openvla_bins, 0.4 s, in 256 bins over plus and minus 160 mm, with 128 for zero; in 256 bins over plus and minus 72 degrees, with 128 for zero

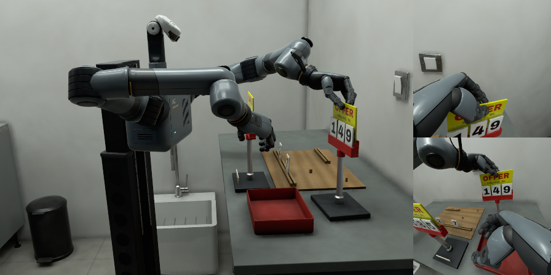R 132 2 1127, -9 50 86, 99 9 5, 40, tips 17 18 124, 26 75 125, 6 75 124, -15 75 121. L 390 -94 1103, 18 84 -51, -98 20 -2, 0, tips 17 -37 123, 24 -55 124, 6 -53 124, -13 -51 121. Base. Camera 1384, -5 -97 -26

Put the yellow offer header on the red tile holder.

128 128 128 128 128 128 105 128 128 128 128 128 128 128 128 128 128 128 128 128 128 128 128 128 128 21 128 133 128 129 123 128 128 123 128 127 122 128 128 128 128
